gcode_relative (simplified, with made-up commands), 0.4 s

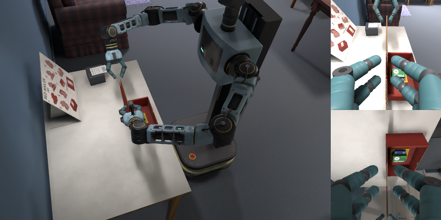R 535 -171 864, -1 55 -84, -100 2 2, 22, tips 19 -19 131, 19 19 131, -19 19 131, -19 -19 131. L 543 119 915, -3 -88 -47, -100 2 2, 14, tips 18 15 131, 19 -15 131, -19 -16 131, -19 16 131. Base. Camera 675 832 1839, -24 -57 -79, -94 33 5

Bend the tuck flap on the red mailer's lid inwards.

T1 G91 G1 X-2.7 Y23.0 Z-32.1 A0.0 B0.1 C-0.6 S22.6
T2 G91 G1 X-4.4 Y-31.0 Z-17.1 A0.0 B0.0 C0.3 S13.8
